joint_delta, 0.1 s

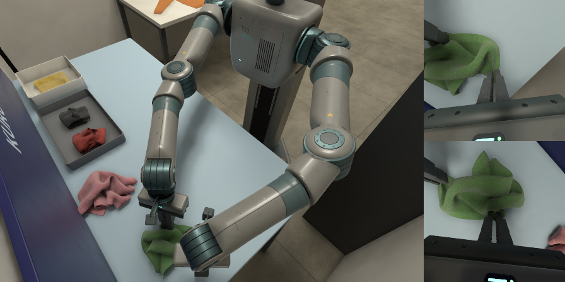R joints 85 -19 -86 24 80 -80 18, 770 150 18, 13 6 -99, 42 -91 0, 9. L joints 92 28 -107 50 107 -80 -119, 778 303 18, -4 -8 -100, -65 76 -3, 6. Torso joints 614. Base. Camera 871 417 765, -47 -40 -79, -66 76 0

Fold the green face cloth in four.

R497492500484501501491499 L498497500494500499498501 B500500500
